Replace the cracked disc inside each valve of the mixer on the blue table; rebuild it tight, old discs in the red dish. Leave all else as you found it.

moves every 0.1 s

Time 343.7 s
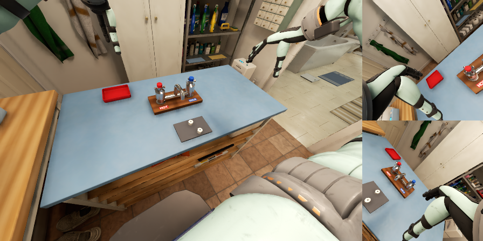C551 R570545342500600500450500587081t513490603i518589604m503590605e627544282 L458537344500600500550500413081t513510603i518411604m503411605e428525270

R500498498 L500498498
B501497499
B503488497
B506476495
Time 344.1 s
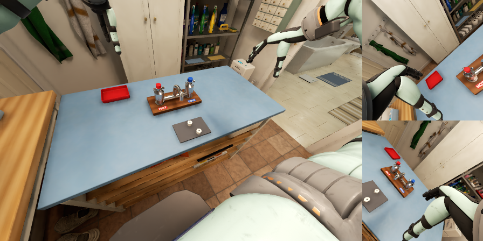C550 R571544342501600500450500587081t513490603i518589604m503590605e627544283 L459537345501600500550500413081t513510603i518411604m503411605e429525271

L504500502 B510464493
B512454490
R505502504 B514447488
B515443487
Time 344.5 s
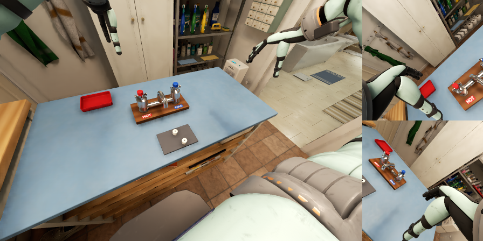C551 R571545342500600499450500587081t513490603i518589604m503590605e624544281 L459537344500600500550500413081t513510603i518411604m503411605e426525267

B516441487
B516440487
B515443488
B513449489
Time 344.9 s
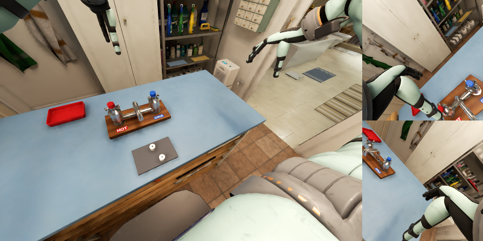C551 R571545342500600500450500587081t513490603i518589604m503590605e627544282 L458537344500600500550500413081t513510603i518411604m503411605e428525270

B511457490
B509466492
B506477495
B503489498
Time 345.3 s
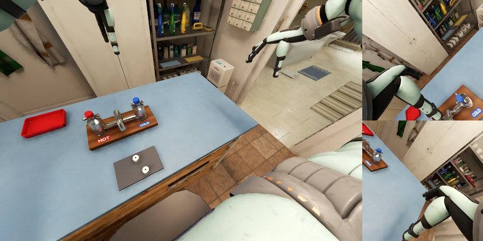C551 R570546341500600499450500587081t513490603i518589604m503590605e625544281 L458537343500600499550500413081t513510603i518411604m503411605e426525268

hold
hold
hold
hold
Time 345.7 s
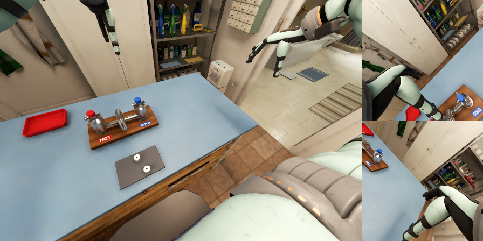C551 R570545342500600500450500587081t513490603i518589604m503590605e627544283 L458537344500600500550500413081t513510603i518411604m503411605e428525270

hold
hold
hold
hold
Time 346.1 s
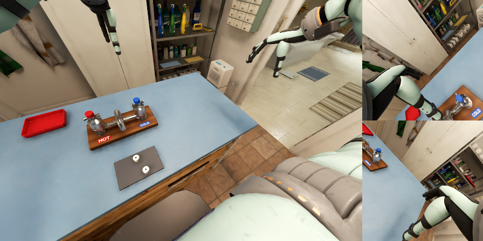C551 R570545342500600500450500587081t513490603i518589604m503590605e626544282 L458537344500600500550500413081t513510603i518411604m503411605e428525270

hold
hold
R500503500e499504501 L500503499e500499500
R500511500e498512503 L500511500e496500499
